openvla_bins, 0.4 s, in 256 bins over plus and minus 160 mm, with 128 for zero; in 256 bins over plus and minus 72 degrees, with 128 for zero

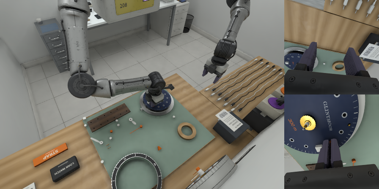R 63 49 853, -2 64 77, 56 64 -52, 4. L 374 -97 826, -2 64 77, 63 60 -49, 60. Base. Camera 756, 2 -64 -77

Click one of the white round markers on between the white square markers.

171 134 103 128 136 137 61 128 128 128 128 128 128 163 128 128 128
